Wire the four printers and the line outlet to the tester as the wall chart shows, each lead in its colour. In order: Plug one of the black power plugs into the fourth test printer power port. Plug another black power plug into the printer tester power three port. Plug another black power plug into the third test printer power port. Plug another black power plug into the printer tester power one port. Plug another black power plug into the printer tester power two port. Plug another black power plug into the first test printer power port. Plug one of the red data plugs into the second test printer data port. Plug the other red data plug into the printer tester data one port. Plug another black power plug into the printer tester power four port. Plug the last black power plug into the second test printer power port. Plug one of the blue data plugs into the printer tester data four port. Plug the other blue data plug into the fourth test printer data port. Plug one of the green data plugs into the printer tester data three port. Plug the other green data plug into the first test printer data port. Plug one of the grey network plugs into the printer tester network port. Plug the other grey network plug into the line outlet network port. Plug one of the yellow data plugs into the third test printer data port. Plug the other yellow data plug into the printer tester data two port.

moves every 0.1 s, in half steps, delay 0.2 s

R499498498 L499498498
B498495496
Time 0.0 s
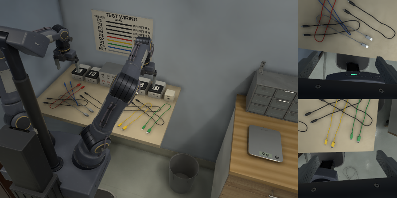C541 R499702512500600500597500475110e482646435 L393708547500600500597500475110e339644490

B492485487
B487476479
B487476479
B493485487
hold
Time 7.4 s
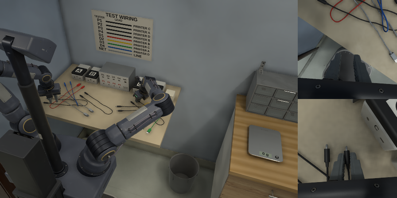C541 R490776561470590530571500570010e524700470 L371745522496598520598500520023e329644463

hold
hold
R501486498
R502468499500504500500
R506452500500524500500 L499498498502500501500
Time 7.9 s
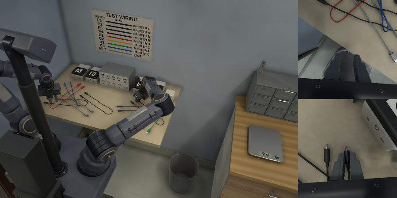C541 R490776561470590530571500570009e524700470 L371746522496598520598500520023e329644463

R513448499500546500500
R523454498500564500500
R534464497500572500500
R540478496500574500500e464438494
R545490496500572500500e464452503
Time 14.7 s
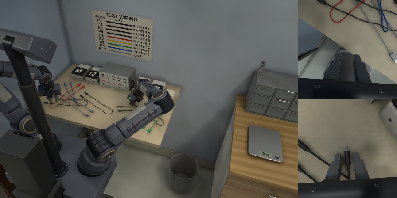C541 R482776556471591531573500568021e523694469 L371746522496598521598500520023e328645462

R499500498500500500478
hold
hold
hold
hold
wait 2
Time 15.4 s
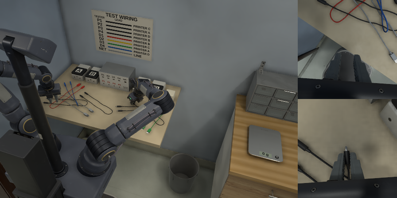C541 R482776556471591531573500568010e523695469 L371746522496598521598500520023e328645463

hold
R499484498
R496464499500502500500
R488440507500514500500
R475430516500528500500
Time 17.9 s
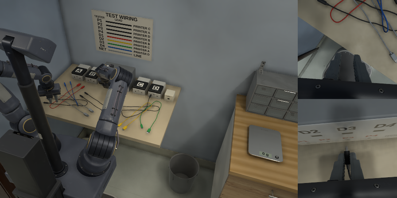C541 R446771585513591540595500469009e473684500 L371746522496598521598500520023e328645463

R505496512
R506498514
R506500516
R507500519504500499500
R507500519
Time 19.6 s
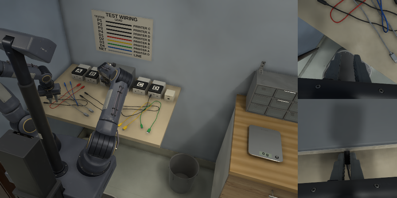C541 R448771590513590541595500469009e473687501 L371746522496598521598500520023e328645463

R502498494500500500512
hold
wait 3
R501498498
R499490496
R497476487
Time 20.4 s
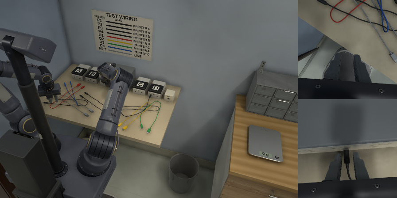C541 R448771589513590541595500469021e473686501 L371746522496598521598500520023e328645462

R500464471500492500500
R504460454500476500500
R511466443500458500500
R514478442500440500500e582480452
R513488445500430500500e591502456
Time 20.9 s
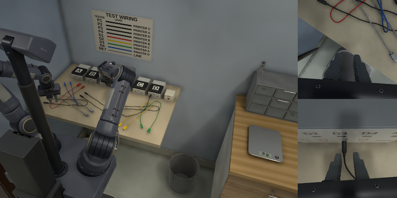C541 R448763582508590542598500481021e477680496 L371746522496598521598500520023e328645463

R514492448500424500500
R514494450498422499500
R514498450498422501500
R514500450499424502500
R514502450500426500500
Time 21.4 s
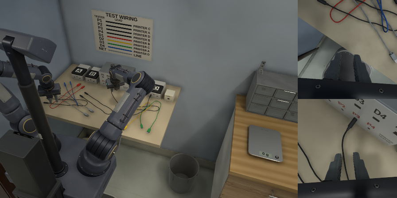C541 R452761568481591538589499546021e499679484 L371746522496598521598500520023e328645463

R514504450500428500500e553554481
R516504450499432502500
R515508454499442502500
R512512458500452500500
R512516464501464498500
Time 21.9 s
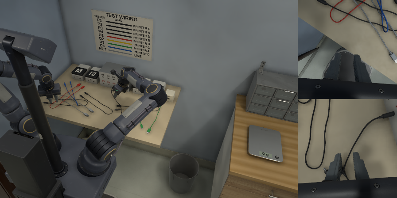C541 R456761556463591520547500588021e515692477 L371746522496598521598500520023e328645463

R510518472500476500500
R505516481500486500500
hold
R501500496
R501498498
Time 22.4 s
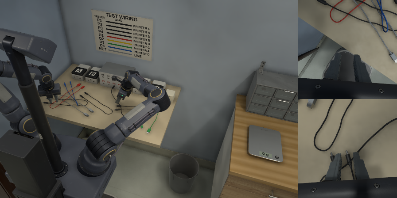C541 R459766548458591508518500598021e519697475 L371746522496598521598500520023e328645463

hold
hold
hold
R498498501
hold
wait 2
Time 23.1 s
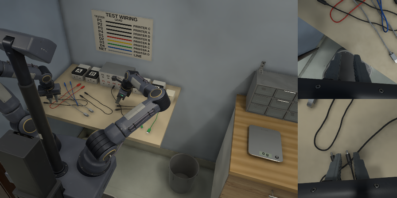C541 R459766548458591508518500598021e519697475 L371746522496598521598500520023e328645463

R504510499500488500495
R508522500500476500500
R506532500500474500500
R504534499500478500500
R502530499500486500500e498530514
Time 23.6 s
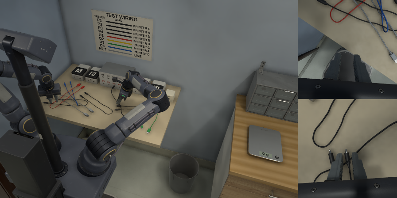C541 R460768548458591504509500600017e519700477 L371746522496598521598500520023e328645463

R501522498e500520508
Re501510502
R501506496
hold
R501502498500500500492
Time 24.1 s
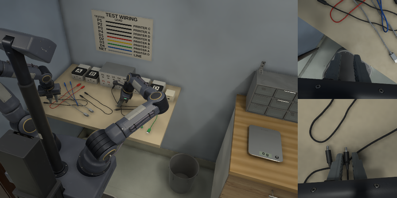C541 R460775548457590499498500600016e519706480 L371746522496598521598500520023e328644463

R499502498500500500492
R499502498501500498492
hold
R501502496498500499495
R501502496498500499495
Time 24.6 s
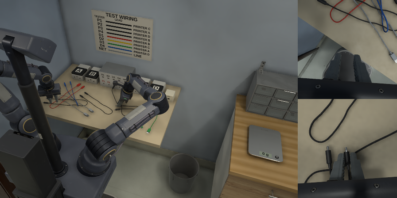C541 R460775548457590500498499600011e519706479 L371746522496598521598500520023e329644463

R501502496498500499495
hold
hold
hold
hold
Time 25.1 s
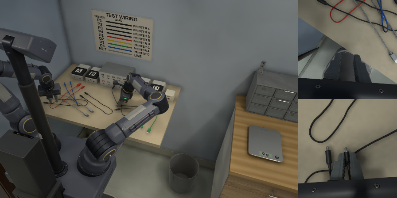C541 R460775548457590499498500600009e519706480 L371746522496598521598500520023e328644463

hold
R505498497
R513496499
R521496499
R523496498
R515498498
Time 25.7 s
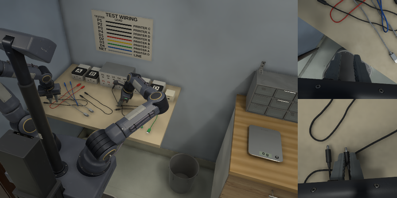C541 R461775549457590499498500600009e519706480 L371746522496598521598500520023e328644463

R505502497500500500510
R501502496501500498507
hold
hold
hold
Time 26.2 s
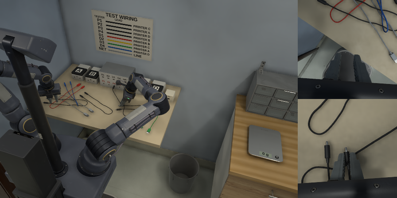C541 R464775549457590499498500600009e520706478 L371746522496598521598500520023e328644463

R499508498
R499514498500500500492
R499510498500500500492
R501510496498500499495
R502510494498500499495
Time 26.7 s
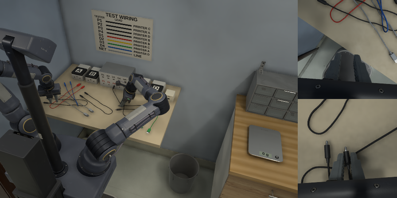C541 R464776549458591499498500600012e520706479 L371746522496598521598500520023e328644463

R502512494498500499495
hold
hold
hold
R502496492
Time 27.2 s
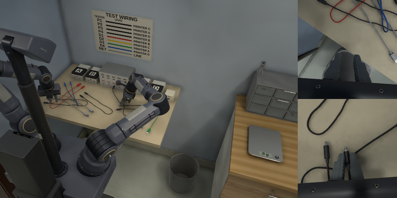C541 R464775549457590500498499600009e520706478 L371746522496598521598500520023e329644463

R502480494497504497500
R502462501499524498500
R504456507500544500500e507460473
R510460515502562501500e508458469
R515468521500570500500
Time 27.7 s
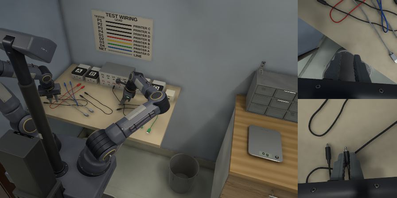C541 R465771549458591502506500600009e520703477 L371746522496598521598500520023e328644463

R518478526500574500500
R519486528500574500500
R521492529500576500500
R524496527500574500500
R524498525500574500500e461452508
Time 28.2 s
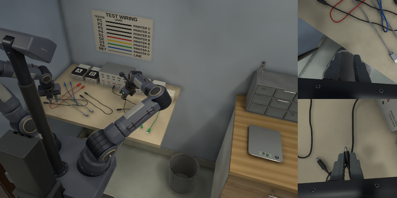C541 R469764555468591527564500576009e519689471 L371746522496598521598500520023e329644463

R524498525500576500500e452456516
R524500525501574498500e446460523
R526502526501572498500
R528506526500568500500
R526508526500560500500
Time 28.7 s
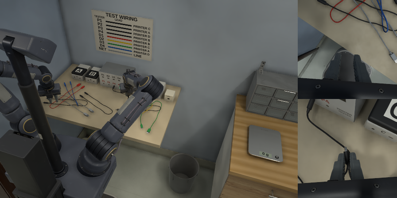C541 R475764563493591541598500517009e507676474 L371746522496598521598500520023e328645462

R524514525501544498500
R522518527501528498500
R518522519
R511520511
R507510504
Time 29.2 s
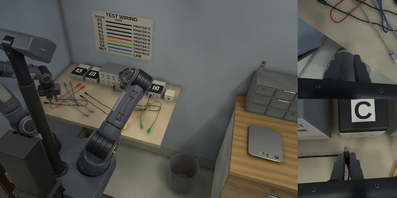C541 R481768571512591541596501471009e496675483 L371746522496598521598500520023e328645463

R505504497
hold
hold
hold
R515500500498510499500
R524500504498518499500
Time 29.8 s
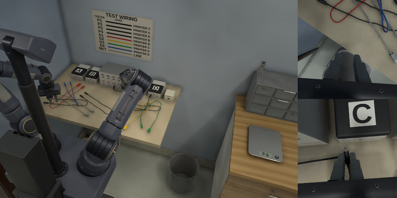C541 R482770573512591541595501470009e496677485 L371746522496598521598500520023e328645462

R521500506498514499500
R517500507
R514500508
R516500511
R515500514
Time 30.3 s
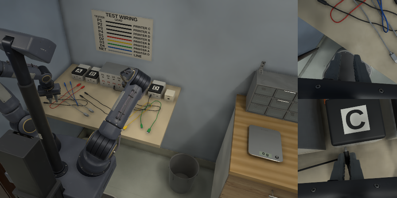C541 R485770575515591539592502461009e495679487 L371746522496598521598500520023e328645462

R514500516
R514498516
R514498516
R513498512
R512498508
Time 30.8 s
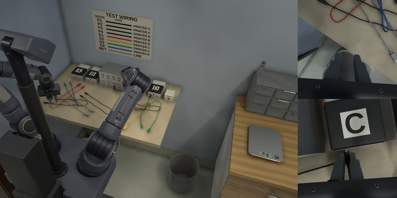C541 R485771576515592536592501461009e495681488 L371746522496598521598500520023e328645463

R512498503
R510498503
hold
R510498503
hold
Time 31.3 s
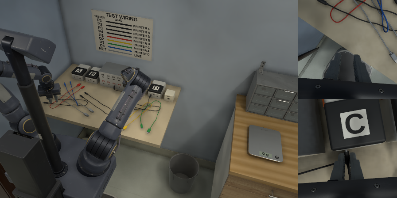C541 R485771577515592537592501461009e495680488 L371746522496598521598500520023e328645463

hold
R510498503501500496511
hold
hold
hold
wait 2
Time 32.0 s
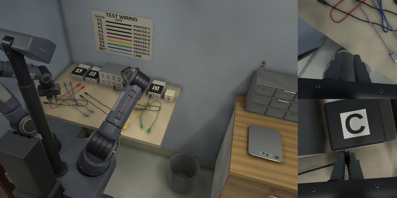C541 R485770577515592537592500461009e494680488 L371746522496598521598500520023e328645463

R495498495502494499500
R491498494502486499500
R493498496502484501500
Re513506497
hold
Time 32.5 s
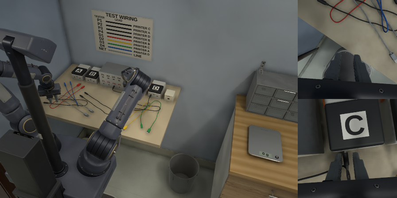C541 R486771577515591539593500464020e495680487 L371746522496598521598500520023e328645463

hold
R499498498
hold
hold
hold
R499498498
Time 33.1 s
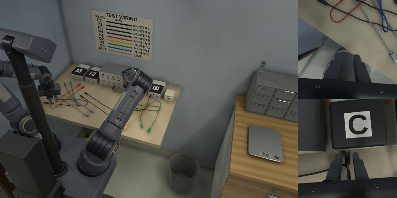C541 R485770577513591540595500469020e497680487 L371746522496598521598500520023e328644463

hold
hold
hold
R501502496
R499506496500500500480
R499506496
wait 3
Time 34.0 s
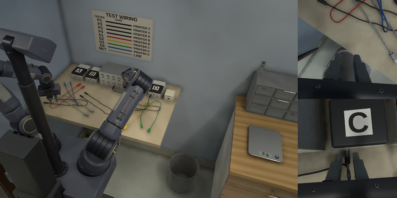C541 R485772576513591540595500469020e497680487 L371746522496598521598500520023e328644463

hold
hold
R500498500
R501498502
R502498507
R505498512
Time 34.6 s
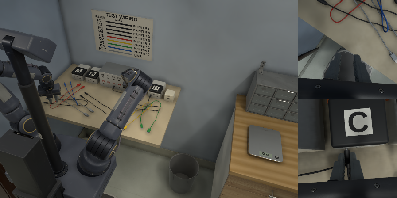C541 R485772576513591540595500469009e497680487 L371746522496598521598500520023e328644463

R506498514
R505498512
R502498507
R501498502
R500498500
